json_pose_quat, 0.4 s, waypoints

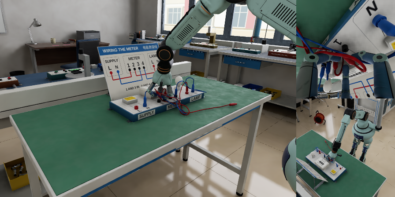R 633 -58 67, 30 -25 -92, 96 10 28, 26, tips 0 -21 132, 19 11 132, -18 11 133. Base. Camera 27 742 423, 61 -71 -35, -76 -65 2
{"arm": {"position": [0.633, -0.058, 0.067], "rotation": [0.197, 0.672, 0.713, 0.011], "gripper": 0.026, "thumb": [0.000, -0.021, 0.132], "index": [0.019, 0.011, 0.132], "middle": [-0.018, 0.011, 0.133]}, "base": [0.000, 0.000, 0.000]}

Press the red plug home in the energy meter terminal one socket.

{"arm": {"position": [0.629, -0.050, 0.068], "rotation": [0.096, 0.688, 0.719, -0.040], "gripper": 0.028, "thumb": [0.000, -0.020, 0.132], "middle": [-0.019, 0.011, 0.132]}}
